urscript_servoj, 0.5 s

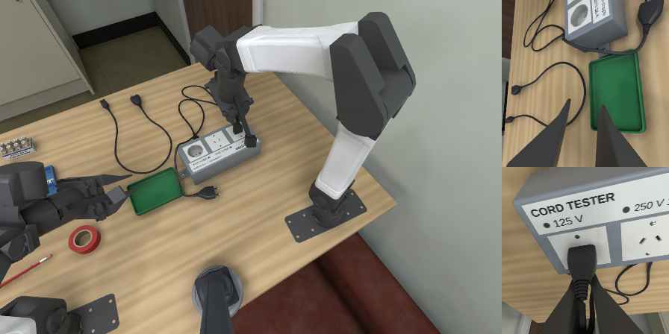R joints 24 1 113 46 100 17, 356 -187 83, 38 -2 -92, -8 99 -6, 11. L joints 28 -40 156 15 75 103, 262 95 114, 53 -57 -63, -70 13 -71, 30. Camera -97 -28 631, 48 -22 -85, -41 -91 0
servoj([0.4192, 0.0114, 1.9699, 0.8082, 1.7486, 0.2908]) # right
rq_move(218) # right
servoj([0.4911, -0.7029, 2.7234, 0.2565, 1.3090, 1.7935]) # left
rq_move(153) # left

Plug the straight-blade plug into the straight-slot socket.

servoj([0.4116, 0.0312, 1.9488, 0.8157, 1.7400, 0.2816]) # right
rq_move(255) # right
